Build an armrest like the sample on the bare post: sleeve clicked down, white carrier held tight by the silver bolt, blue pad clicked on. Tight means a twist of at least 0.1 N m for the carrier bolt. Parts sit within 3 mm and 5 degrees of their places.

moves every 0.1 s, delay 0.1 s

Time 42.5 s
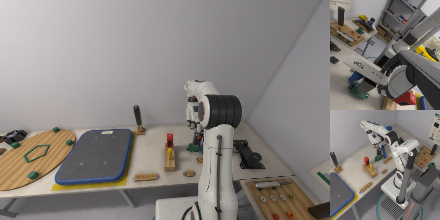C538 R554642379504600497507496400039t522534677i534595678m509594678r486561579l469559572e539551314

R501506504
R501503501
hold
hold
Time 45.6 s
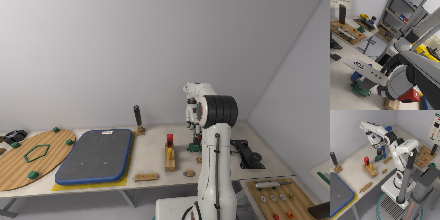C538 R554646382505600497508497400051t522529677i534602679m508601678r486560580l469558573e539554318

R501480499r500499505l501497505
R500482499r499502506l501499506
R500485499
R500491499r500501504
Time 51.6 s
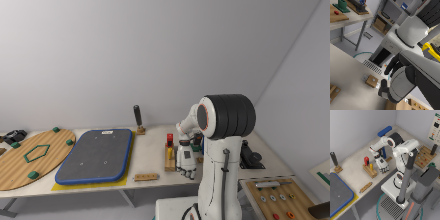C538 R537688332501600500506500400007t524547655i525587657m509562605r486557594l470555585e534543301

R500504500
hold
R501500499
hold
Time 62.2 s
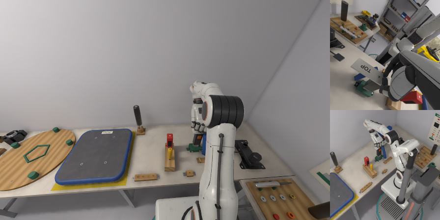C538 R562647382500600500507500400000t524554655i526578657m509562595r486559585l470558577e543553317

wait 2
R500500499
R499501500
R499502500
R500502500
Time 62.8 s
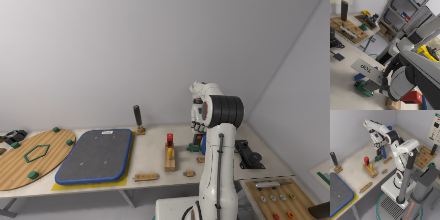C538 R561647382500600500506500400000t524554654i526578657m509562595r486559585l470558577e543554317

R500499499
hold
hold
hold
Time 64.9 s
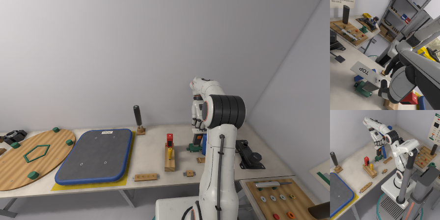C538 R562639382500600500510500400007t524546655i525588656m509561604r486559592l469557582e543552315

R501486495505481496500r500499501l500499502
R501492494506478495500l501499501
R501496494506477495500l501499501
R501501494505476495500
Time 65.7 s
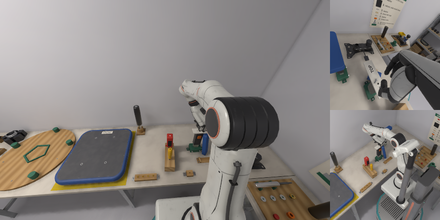C538 R563636380507598519569509428008t524546655i525588656m508561605r486557594l470555584e536539292

R503507493506477495500
R503507493506476495500
R503507494506476496500
R503508494506477496500
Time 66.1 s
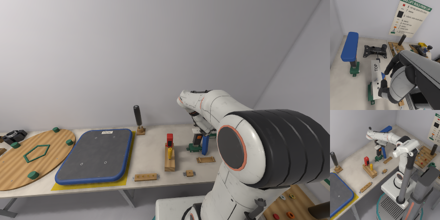C538 R564639378505596529589509455008t524546655i525588656m508561605r486557594l470555584e536536276

R503508493507477495500
R503508493507477495500
R503507493506478496500
R503506495505481497500
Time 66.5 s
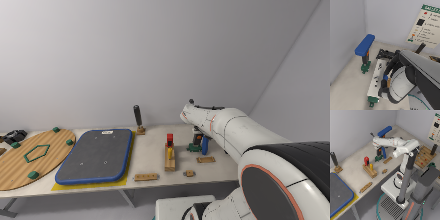C538 R565643376498592539600504494008t524546655i525588656m508561605r486557594l470555584e537535261

R502505496504485497500
R502503497503490498500
R501502498502494498500
R501501498501497499500
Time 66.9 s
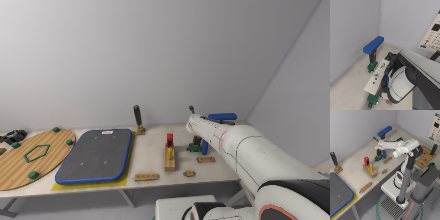C538 R565645375493590543599501515008t524546655i525588656m508561605r486557594l470555584e537535251

hold
hold
hold
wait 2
R501500501
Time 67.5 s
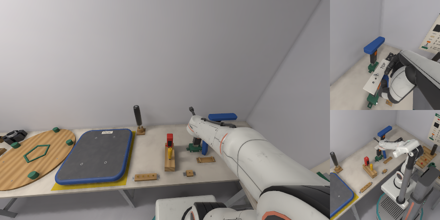C538 R565645375493590543599500517008t524546655i525588656m508561605r486557594l470555584e537535250

hold
hold
hold
R501499503498499500500
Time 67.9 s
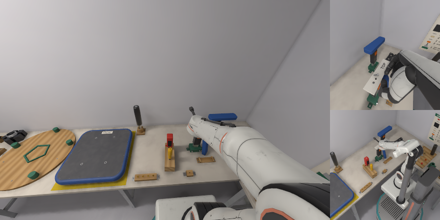C538 R565645375493590543599500517008t524546655i525588656m508561605r486557594l470555584e537535250

R501498506496498500500
R503497509495496500500
R505497509494492500500
R507497508493487500500
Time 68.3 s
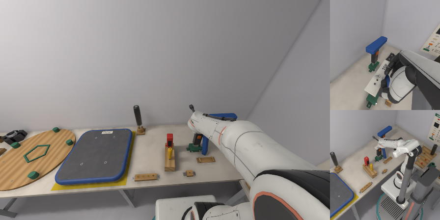C538 R566645378491592537598501521008t524546655i525588656m508561605r486557594l470555584e537535253

R508498506493483499500
R509499504495481498500
R508500502497482498500
R507502500499485499500
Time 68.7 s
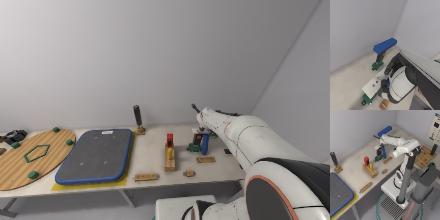C538 R569644380484596525589503545008t524546655i525588656m508561605r486557594l470555584e536535255

R505503499501488499500
R504502499502491499500
R503501499502494498500
R502500500
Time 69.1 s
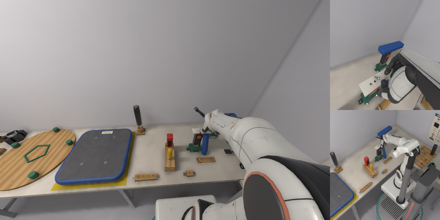C538 R570646380482596523580501560008t524546655i525588656m508561605r486557594l470555584e535535255

hold
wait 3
R500500499
R499500499
R499500499500499501500
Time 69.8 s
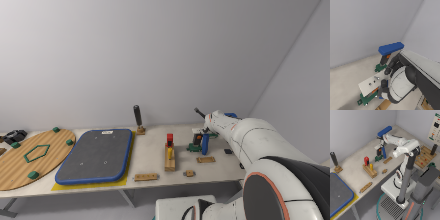C538 R571646380483596523579500561008t524546655i525588656m508561605r486557594l470555584e535535255

hold
R501500500500500500500
hold
R500500500
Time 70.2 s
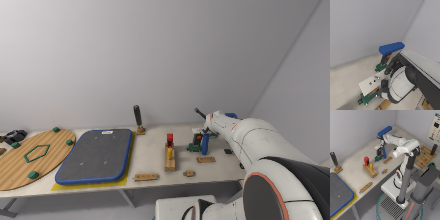C538 R570646380482596523579500561008t524546655i525588656m508561605r486557594l470555584e535535255

R498500502
R496501504
R495503506
R494505507
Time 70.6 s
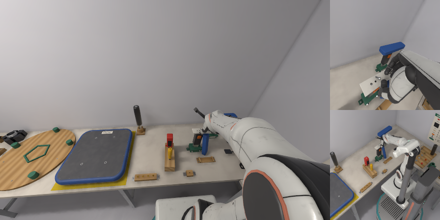C538 R570646381482596523579500561008t524546655i525588656m508561605r486557594l470555584e535535256

R495506506
R497506503
R499504501
R500502500
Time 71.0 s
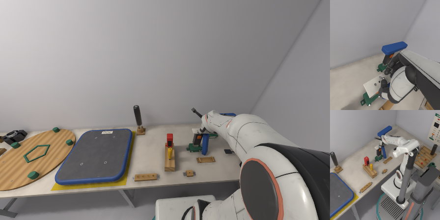C538 R568649383482596523579500561008t524546655i525588656m508561605r486557594l470555584e536535259

hold
hold
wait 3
R501499500
hold
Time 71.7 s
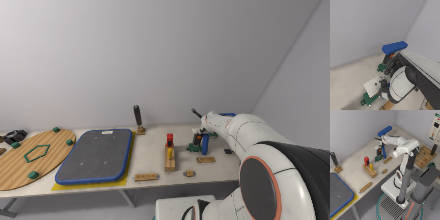C538 R568649383482596523579500561008t524546655i525588656m508561605r486557594l470555584e537535260

hold
hold
R500500500t500505500i500495500
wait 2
R500500499t500503500i500495500
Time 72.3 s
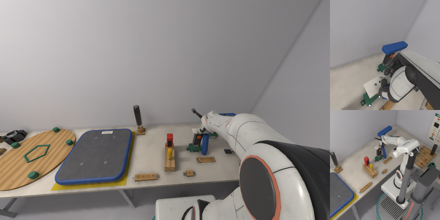C538 R568649383482596523579500561003t524549655i525585657m508561605r486557594l470555584e537535260

Ri500495500
Rt500502500i501495500
Rt500497500i501495500
R500500500t500497500i501495500
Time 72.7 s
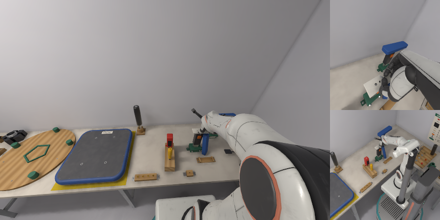C538 R568650383482596523579500561000t524552655i526581657m509561605r486557594l470555584e537535260

Ri501495500
Rt500503499i500498498m500501500
Rt501505499m500500496r500500496l500501497
Rt500505499l501500496
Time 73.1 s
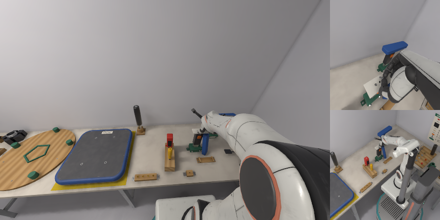C538 R568650383482596523579500561000t524549654i527576657m508561605r486557594l470555584e537535260

Ri500499500m500500495r500500496l501501496
Ri500498500m500500496r500501496l501501497
Rl500501498
Rm500500498
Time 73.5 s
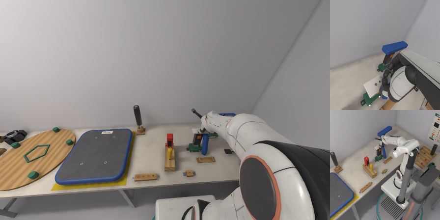C538 R568650383482596523579500561000t524552654i527577656m509562599r486557589l470557580e537535260

hold
hold
R500499500
R500498500
R500497500
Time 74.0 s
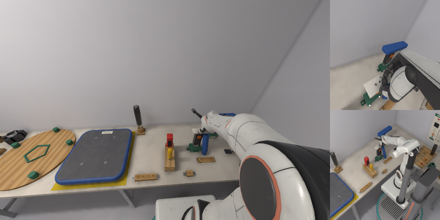C538 R568649383482596523579500561000t524552654i526577657m509562598r486558587l470557579e537535260

R500497499
R500497499
R500497500
R500497500
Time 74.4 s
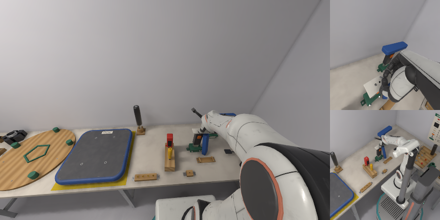C538 R568648383482596523579500561000t524552654i526577657m509562598r486558587l470557579e536535259

R500497500
hold
Rm500500499r500501498l500500499
R500500499
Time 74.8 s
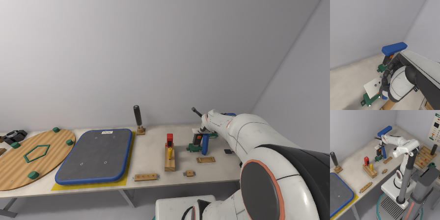C538 R568647383482596523579500561000t524552654i526577657m509562597r486559586l469557578e536535258

Rm500500498
Rl501500499
hold
R501497500i500497499r499500499
R500493500m500501499
R500490500t500503499l500501499
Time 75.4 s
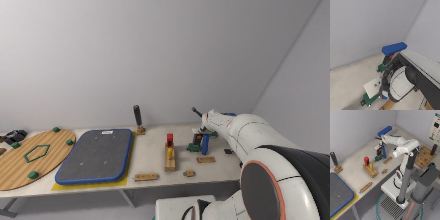C538 R568647383482596523579500561000t524552655i526576657m509562595r486559585l470557577e536535258

R500487499r500501499
R500481498499503500500
R499475495498506501500
R496479488496512504500i501497498m500500499r500500499l501500499
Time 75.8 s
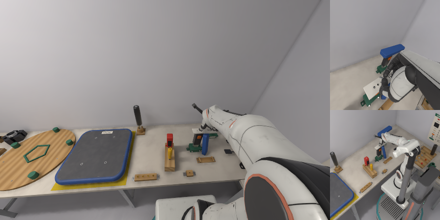C538 R568640383483596523581501559000t524552655i526576657m509563595r486559584l469558576e535535255

R493488482494518507500t501504498
R489497478493522507500
R487504476492524507500m500500499
R486510476491524507500
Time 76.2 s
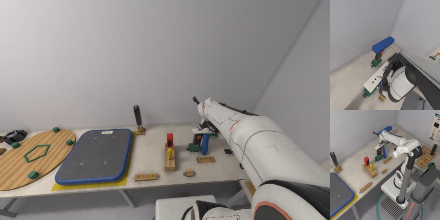C538 R565635376480596521592511538000t524552655i527576657m509563594r486559583l469558575e535535250

R486514476491524506500
R485517477491524505500
R484520477490524505500
R484522478490524505500
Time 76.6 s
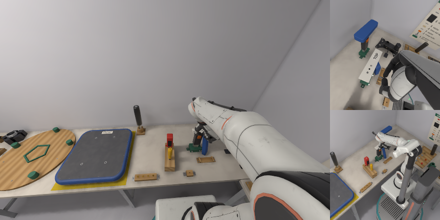C538 R557642364479596518597522496000t524552655i527576657m509563593r486559583l469558575e537535253

R484524479491524505500
R484525479491524504500
R483525480490524504500
R483525480490525504500
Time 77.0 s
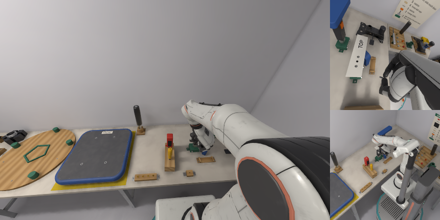C538 R550652355479597514587525459000t524552655i527576657m509563593r486559583l469558575e537534262

R483526480490525504500
R483527480491524504500
R484527481491524503500
R484528481490524503500
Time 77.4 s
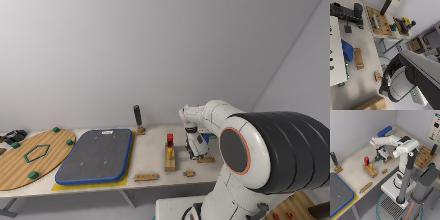C538 R543663346478597509565521427000t524552655i527576657m509563593r486559583l469558575e537535275

R484529481490525503500
R484532482490525503500
R486534483490524503500
R488538484490523503500
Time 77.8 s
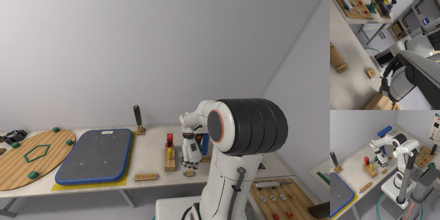C538 R535676338478597503533511406000t524552655i527576657m509563593r486559583l469558575e536538289

R489541485491521503500
R493541490494514503500
R497538494497507502500
R500529496
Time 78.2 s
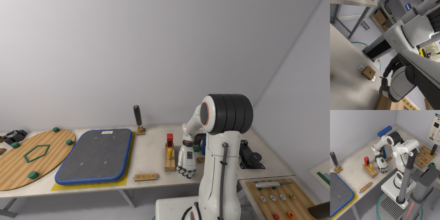C538 R531694333475597498508500400000t524552655i527576657m509563593r486559583l469558575e538546306

R501519498501501500500
R501509499
hold
hold
